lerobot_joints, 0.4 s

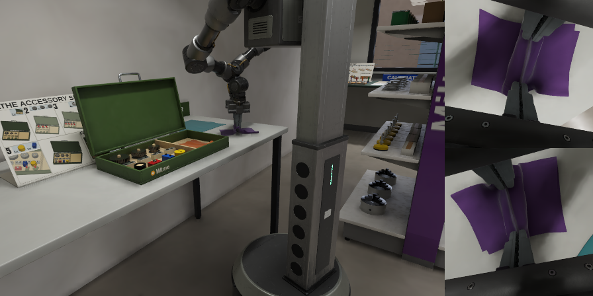R joints 73 4 -125 75 -49 0 17, 456 -65 52, -12 8 -99, 56 83 0, 3. L joints 56 1 -101 86 -68 -40 136, 381 -15 52, 12 -8 -99, -56 -83 0, 2. Torso joints 944. Base. Camera -723 967 391, 75 -59 -30, -62 -78 -2
{"right_j1.pos": 73.1, "right_j2.pos": 3.8, "right_j3.pos": -124.6, "right_j4.pos": 75.0, "right_j5.pos": -49.0, "right_j6.pos": 0.2, "right_j7.pos": 17.3, "right_grip.pos": 3, "left_j1.pos": 55.6, "left_j2.pos": 1.3, "left_j3.pos": -101.5, "left_j4.pos": 85.9, "left_j5.pos": -68.0, "left_j6.pos": -39.5, "left_j7.pos": 135.6, "left_grip.pos": 2, "t1.pos": 944.0, "forward.pos": 0.0, "left.pos": 0.0, "turn_left.pos": 0.0}

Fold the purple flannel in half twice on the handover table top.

{"right_j1.pos": 70.1, "right_j2.pos": 2.4, "right_j3.pos": -125.7, "right_j4.pos": 69.7, "right_j5.pos": -47.2, "right_j6.pos": 0.6, "right_j7.pos": 14.8, "right_grip.pos": 1, "left_j1.pos": 53.4, "left_j2.pos": 1.3, "left_j3.pos": -102.9, "left_j4.pos": 81.6, "left_j5.pos": -62.7, "left_j6.pos": -39.7, "left_j7.pos": 130.1, "left_grip.pos": 0, "t1.pos": 944.1, "forward.pos": 0.0, "left.pos": 0.0, "turn_left.pos": 0.0}
